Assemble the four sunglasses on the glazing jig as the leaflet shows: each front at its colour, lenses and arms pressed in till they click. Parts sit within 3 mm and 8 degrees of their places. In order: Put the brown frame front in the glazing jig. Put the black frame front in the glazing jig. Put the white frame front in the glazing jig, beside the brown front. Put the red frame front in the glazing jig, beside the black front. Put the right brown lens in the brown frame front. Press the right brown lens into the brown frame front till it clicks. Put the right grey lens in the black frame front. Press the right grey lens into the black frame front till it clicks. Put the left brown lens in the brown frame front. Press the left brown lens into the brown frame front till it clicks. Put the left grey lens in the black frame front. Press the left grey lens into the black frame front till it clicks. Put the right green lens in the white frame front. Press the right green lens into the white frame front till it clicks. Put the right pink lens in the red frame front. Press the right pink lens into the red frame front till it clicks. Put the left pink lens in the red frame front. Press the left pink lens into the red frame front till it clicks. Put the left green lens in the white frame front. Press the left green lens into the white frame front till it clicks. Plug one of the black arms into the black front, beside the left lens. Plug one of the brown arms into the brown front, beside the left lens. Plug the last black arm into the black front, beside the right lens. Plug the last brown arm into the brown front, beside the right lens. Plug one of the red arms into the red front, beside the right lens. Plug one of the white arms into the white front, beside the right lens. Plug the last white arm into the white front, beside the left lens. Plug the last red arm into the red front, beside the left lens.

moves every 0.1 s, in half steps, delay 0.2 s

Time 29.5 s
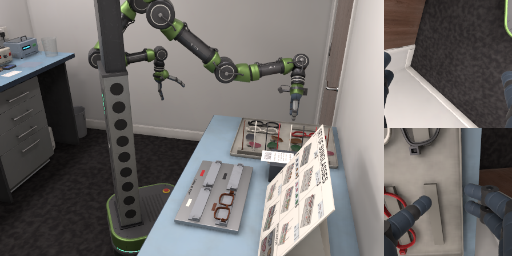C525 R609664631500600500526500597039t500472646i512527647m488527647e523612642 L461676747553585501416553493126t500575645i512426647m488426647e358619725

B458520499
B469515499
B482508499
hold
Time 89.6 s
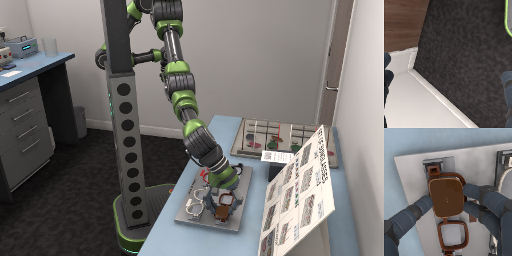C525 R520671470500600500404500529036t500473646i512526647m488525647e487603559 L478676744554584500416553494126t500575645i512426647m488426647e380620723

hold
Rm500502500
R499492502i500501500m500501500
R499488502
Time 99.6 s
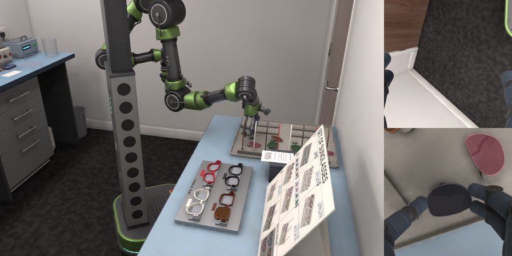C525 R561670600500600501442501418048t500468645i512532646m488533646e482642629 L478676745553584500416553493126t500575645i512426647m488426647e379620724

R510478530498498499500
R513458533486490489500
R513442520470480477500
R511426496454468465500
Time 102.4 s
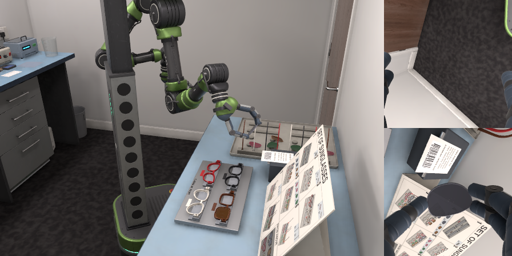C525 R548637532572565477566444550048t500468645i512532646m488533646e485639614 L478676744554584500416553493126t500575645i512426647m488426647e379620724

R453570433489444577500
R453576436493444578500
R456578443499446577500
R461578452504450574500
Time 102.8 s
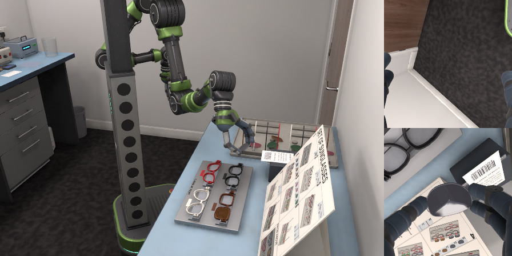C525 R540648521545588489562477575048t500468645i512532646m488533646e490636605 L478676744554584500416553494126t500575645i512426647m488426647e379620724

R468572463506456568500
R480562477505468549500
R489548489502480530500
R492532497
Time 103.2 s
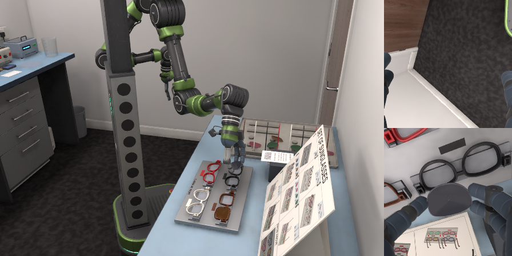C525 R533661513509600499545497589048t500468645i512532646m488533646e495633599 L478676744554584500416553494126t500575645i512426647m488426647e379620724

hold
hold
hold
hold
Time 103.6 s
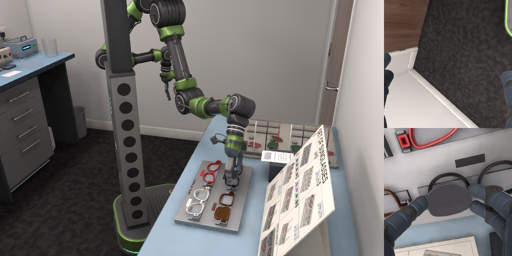C525 R532667512500600500539500592048t500468645i512532646m488533646e495633599 L478676744553584500416553493126t500575645i512426647m488426647e379620724

R500508503
R499516504
R499520504
R499518504
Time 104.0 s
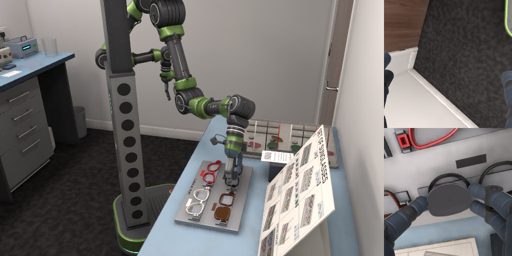C525 R532668512500600500539500592048t500468645i512532646m488533646e495633599 L478676744553585500416553494126t500575645i512426647m488426647e379620724

R499512502
R499506502
hold
hold
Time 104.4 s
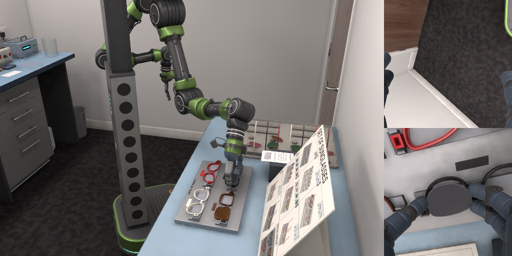C525 R532670512500600500539500592048t500468645i512532646m488533646e494633600 L478676744553584500416553494126t500575645i512426647m488426647e379620724

Rt500503500m500497500
Rt500501500i500499500m500499500
Rt500499500i500501500m500501500
Rt500498500i500503500m500502500
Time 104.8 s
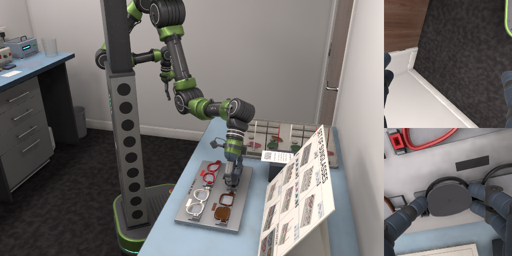C525 R532670512500600500539500592048t500467645i512531646m488533646e494633600 L478676744553584500416553494126t500575645i512426647m488426647e379620724

Rt500498500i500503500m500503500
hold
Rt500499500m500503500
hold
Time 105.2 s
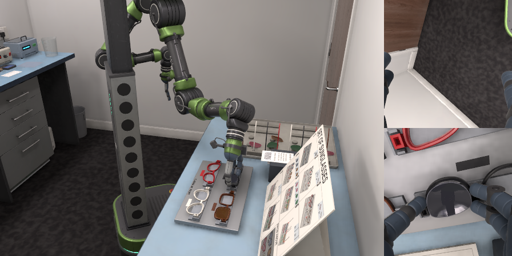C525 R532670512500600500539500592052t500465645i512534646m488535646e494633600 L478676744553584500416553494126t500575645i512426647m488426647e379620724

Rm500503500
R500494503
R500490503
Rt500499500i500501500m500500501
R499492502m500498500
Rm500498500
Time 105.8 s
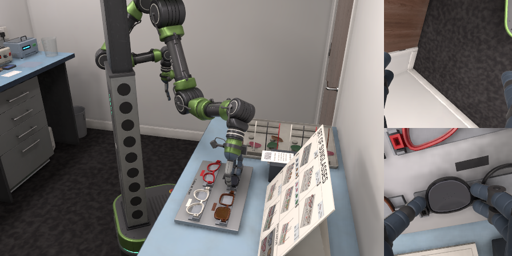C525 R532670512500600500539500592054t500465645i512534646m488538646e494633600 L478676744553584500416553494126t500575645i512426647m488426647e379620724

Rt500499500
hold
hold
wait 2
R498496503
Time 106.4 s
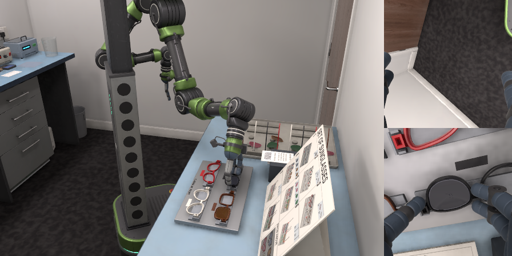C525 R532669512500600500539500592055t500464645i512535646m488536646e495633600 L478676744553584500416553494126t500575645i512426647m488426647e379620724

hold
hold
R500498503
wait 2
R507498518504502498500
R513498533509502495500
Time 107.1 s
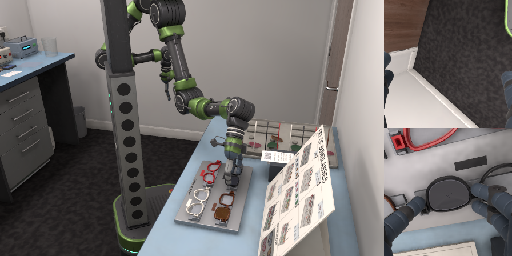C525 R532669512500600500539500592055t500464645i512535646m488536646e494633600 L478676744553585500416553494126t500575645i512426647m488426647e379620724

R517498546512500494500
R519500547513500493500
R513506535
R507512520
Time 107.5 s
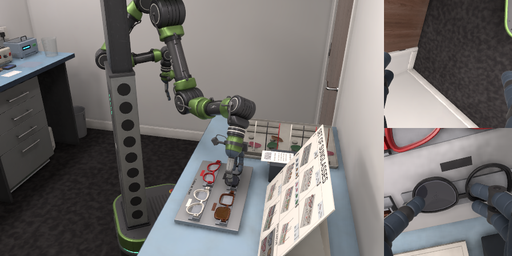C525 R534669518503600505540494592055t500464645i512535646m488536646e494634602 L478676744553584500416553494126t500575645i512426647m488426647e379620724

R503516510
R501520506
R499526504
R499530504t500500501
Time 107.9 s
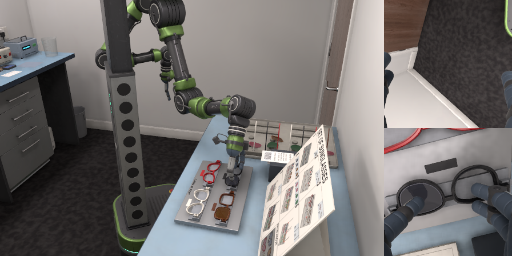C525 R535670520504600506540493591056t500463645i512535646m488536646e494634602 L478676745554584500416553493126t500575645i512426647m488426647e379620724

hold
hold
R501512506t500500502
R501500506
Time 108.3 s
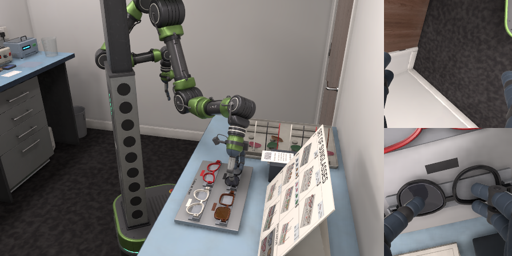C525 R535670520504600504540495592055t500463644i512535646m488536646e494634603 L477677745554584500416554493126t500575645i512426647m488426647e379620724

R499496504t500500502
hold
hold
hold
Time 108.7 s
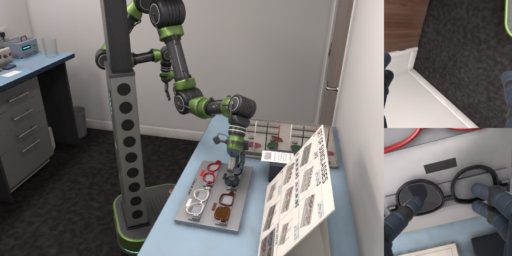C525 R536670521504600506540493591056t500462646i512535646m488536646e494634603 L478676744553585500416553494126t500575645i512426647m488426647e379620724

hold
R499488502t500492499i500509500m500508500
R500470503t500481499i500518500m500517500
R502444507503496500500t500473498i500525500m500524500
R506422515500492500500t500473499i500527500m500527500
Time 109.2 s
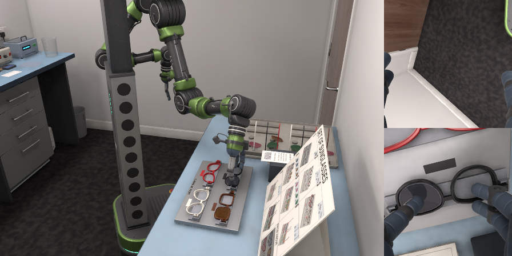C525 R535669521504600507540492591064t500458646i512539646m488540646e494634602 L478676744553584500416553494126t500575645i512426647m488426647e379620724

R518400539500482500500t500482500i500520500m500520500
R530388563500474500500t500488500i500514500m500514500
R544388590502468501500t500495500
R554396607502464501500i500503500m500503500
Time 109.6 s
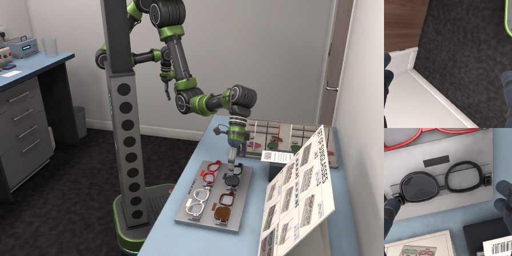C525 R537657524504600508534491594124t500428646i512569647m488569647e496633602 L478676744553584500416553494126t500575645i512426647m488426647e379620724

R562412623503460500500
R564426633503460500500
R568444641503458500500
R570458645503458500500
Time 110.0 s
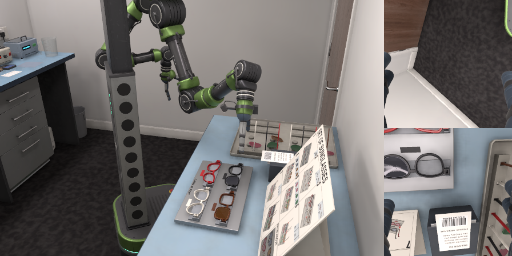C525 R546641541502600508515491599126t500425645i512574647m488574647e501633606 L478676744553585500416553494126t500575645i512426647m488426647e379620724

R572474649501458498500
R572488649501456498500
R571506650503456500500
R569520649503456500500
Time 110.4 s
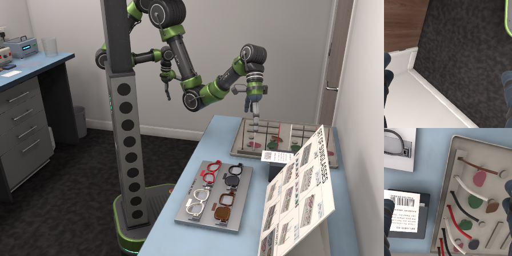C525 R557634563500600509492491599126t500425645i512574647m488574647e504635614 L478676744553585500416553494126t500575645i512426647m488426647e379620724

R569538646502458501500
R565554641501458498500
R562574633501460498500
R553592621501462498500
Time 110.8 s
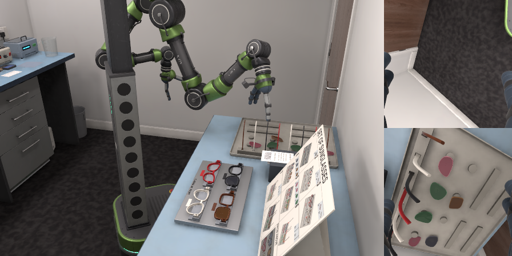C525 R569638587497600509468491594126t500425645i512574647m488574647e504637624 L478676745553585500416553493126t500575645i512426647m488426647e379620724

R540606599501466498500
R525610575501472498500
R513596548
R505574526
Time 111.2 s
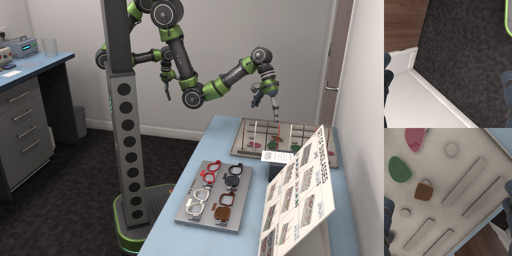C525 R577652605495600508450491586126t500425645i512574647m488574647e497639630 L478677745553585500416553493126t500575645i512426647m488426647e379620724

R500544510
R498522503
hold
hold
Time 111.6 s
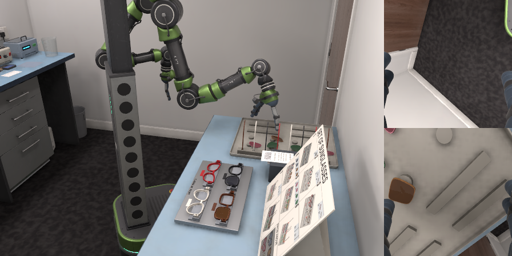C525 R579663610496600508445491583126t500425645i512574647m488574647e493640632 L478676745553585500416553493126t500575645i512426647m488426647e379620724

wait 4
R498498499
hold
hold
R506500502500510500500
R514502505500520500500
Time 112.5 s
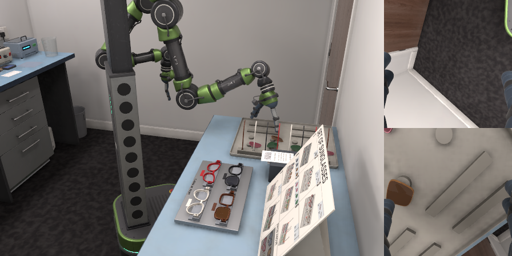C525 R578664610496600508445491583126t500425645i512574647m488574647e493640632 L478677745553585500416553493126t500575645i512426647m488426647e379620724

R526506512499536502500
R532508517499548502500
R532506517499546502500
R523504513499538502500
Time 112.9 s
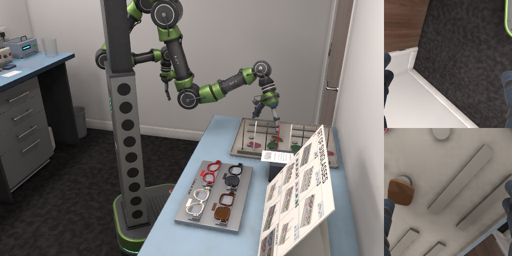C525 R581665611496600509456490589126t500425645i512574647m488574647e497639632 L478676745553584500416553493126t500575645i512426647m488426647e379620724

R514502508
R505500504
hold
R498498499498502499500
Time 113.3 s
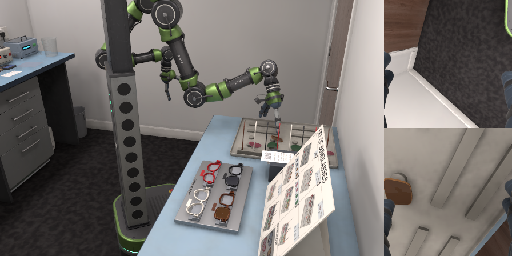C525 R585666613497600509474491596126t500425645i512574647m488574647e501638632 L478677745553585500416553493126t500575645i512426647m488426647e379620724

hold
hold
R499498502500500500500
R499504502
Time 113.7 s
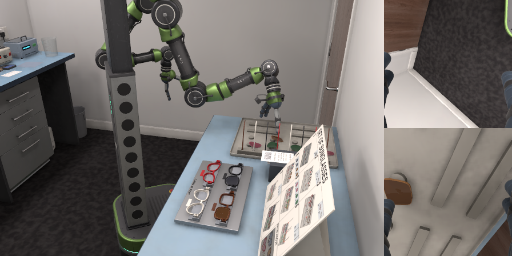C525 R585666613498600508476491597126t500425645i512574647m488574647e501638632 L478677745553585500416553493126t500575645i512426647m488426647e379620724

R498516503
R496526505501500498500
R495530504
R496528502
R497524500
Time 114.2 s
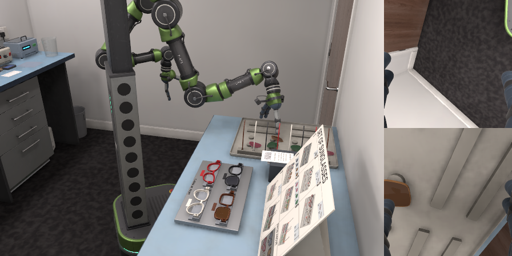C525 R585668613498600509475491597126t500425645i512574647m488574647e500638632 L478677745553585500416553493126t500575645i512426647m488426647e379620724

R497518500
hold
hold
hold
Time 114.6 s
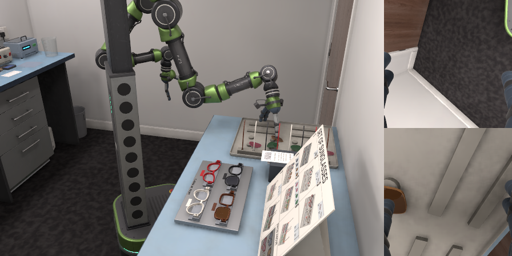C525 R585672613498600509475491597126t500425645i512574647m488574647e499639632 L478677745553585500416553493126t500575645i512426647m488426647e379620724

R494500501
R490498500
R486498499
R481500498
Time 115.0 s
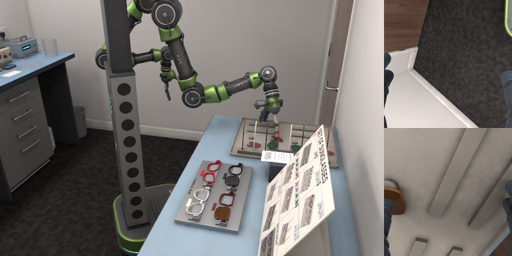C525 R585672614498600508475492597126t500424645i512574647m488574647e498639632 L478677745553585500416553493126t500575645i512426647m488426647e379620724

R481500498
R481500498
R481502498t500502501
R484502498
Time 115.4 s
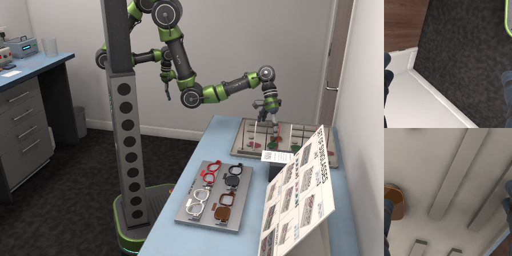C525 R583672613499600508475492596126t500424645i512574647m488574647e496639633 L478677745553585500416553493126t500575645i512426647m488426647e379620724

R488502499
R493500500
R496496499t500502501
R496490499
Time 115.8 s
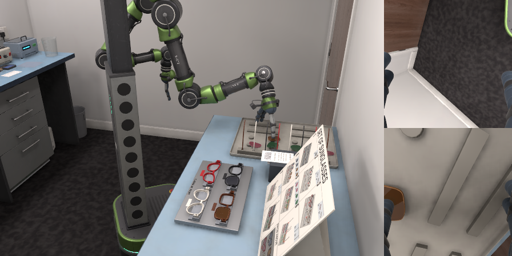C525 R581672613499600508475492597126t500424645i512574647m488574647e495640633 L478677745553585500416553493126t500575645i512426647m488426647e379620724

R497482500t500502501
R497476500t500502501
R500480500t500500499
hold
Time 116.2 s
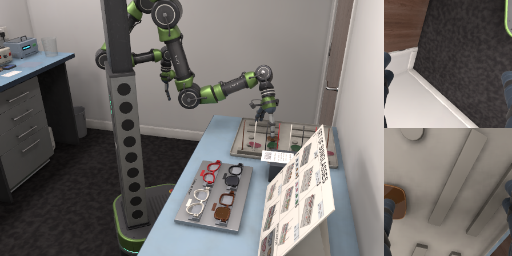C525 R580671613498600509475491597126t500426646i512574647m488574647e495640633 L478677745553585500416553493126t500575645i512426647m488426647e379620724

hold
Rt500499500
R497498500
hold
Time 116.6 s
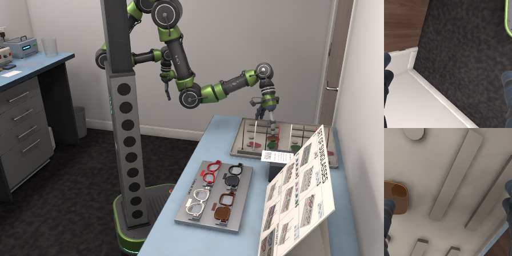C525 R580669613498600509475491597126t500425645i512574647m488574647e496640632 L478676745553585500416553493126t500575645i512426647m488426647e379620724

R497496500t500510500i500492500m500492500
R497494500t500512500i500488500m500488500
R500490500t500511500m500489500
R500486500t500511499i500490499m500490499
R500484500t500511500i500490500m500490500
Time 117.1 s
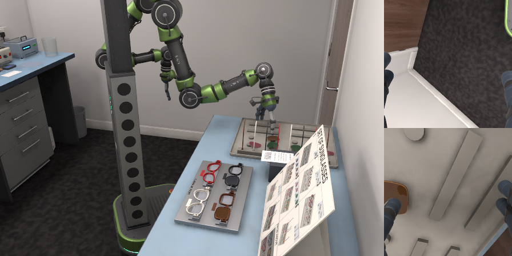C525 R580668613498600509475491597109t500436646i512563647m488563647e496639632 L478677745553585500416553493126t500575645i512426647m488426647e379620724

R497484500t500511500i500489500m500490500
R498482499t500512500i500489500m500489500
R500482497t500512500i500489500m500489500
R502484494497498500500t500512500i500489500m500489500
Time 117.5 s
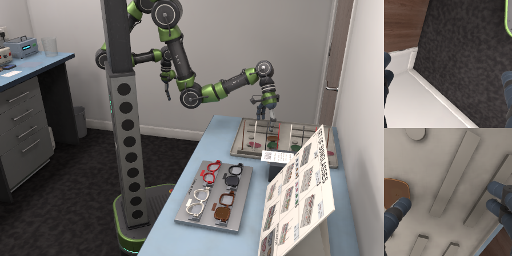C525 R580666613498600509475491596084t500450646i512551647m488551647e497639632 L478677745553585500416553493126t500575645i512426647m488426647e379620724

R504488488496496499500t500512500i500488500m500489500
R507492480496494499500t500511500i500488500m500488500
R511496476496494499500t500505500i500490500m500490500
R512500471494494498500t500504500i500495500m500495500
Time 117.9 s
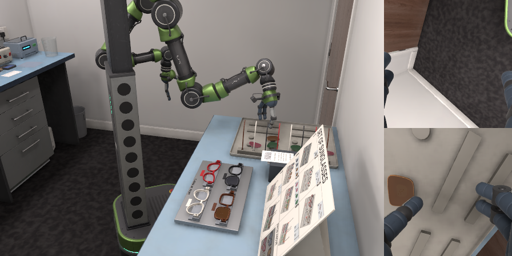C525 R581664611498600507474493596056t500464646i512537647m488538647e498639632 L478677745553585500416553493126t500575645i512426647m488426647e379620724

R514502468494492498500t500504499i500498499m500498499
R514504465492492497500t500512497i500493498m500493498
R514506463492492497500t500501500i500499500m500498500
R511508463494494498500t500497501
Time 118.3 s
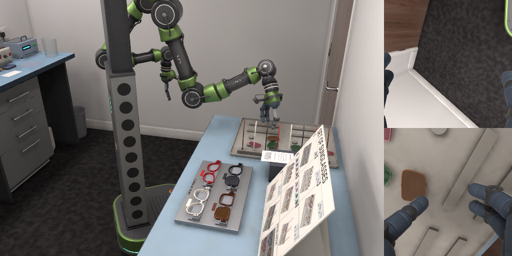C525 R583664606499600504470496595043t500471645i512531646m488531646e499639631 L478677745553585500416553493126t500575645i512426647m488426647e379620724

R508510463494494498500i500502501
R501512466
R496514469
R494512475
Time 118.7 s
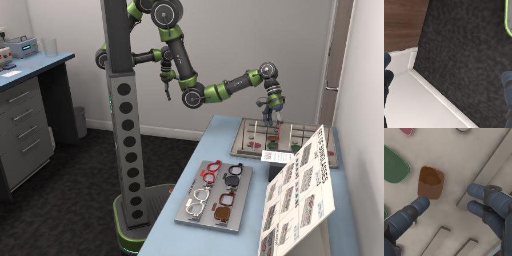C525 R585666600500600501467499594045t500468646i512531647m488530647e499638630 L478677745553585500416553493126t500575645i512426647m488426647e379620724

R491510478
R493508482
R494506485
R496506489
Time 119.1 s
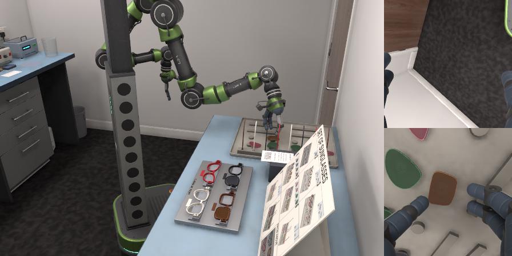C525 R584668596500600501466499594045t500468646i512531647m488530647e498639629 L478676745553585500416553493126t500575645i512426647m488426647e379620724

R496504492
R496502495
hold
hold
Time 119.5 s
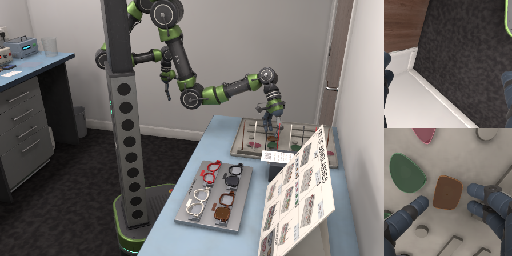C525 R584669595500600500466500594045t500468646i512531647m488530647e498639629 L478676745553585500416553493126t500575645i512426647m488426647e379620724

hold
R500508500
R500516500498500499500
R500526500
R500530503
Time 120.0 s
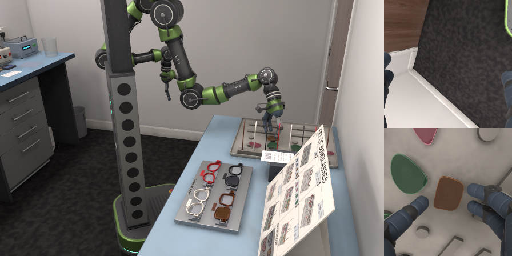C525 R584669595500600500466500594045t500468646i512531647m488530647e498639629 L478676745553585500416553493126t500575645i512426647m488426647e379620724

R500528503
R499522502
hold
R498506499
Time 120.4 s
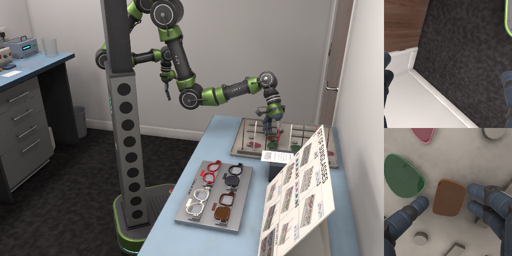C525 R584674595500600500466500594045t500468646i512531647m488530647e497639629 L478676745553585500416553493126t500575645i512426647m488426647e379620724

hold
hold
hold
Rt500505500i500496500m500496500
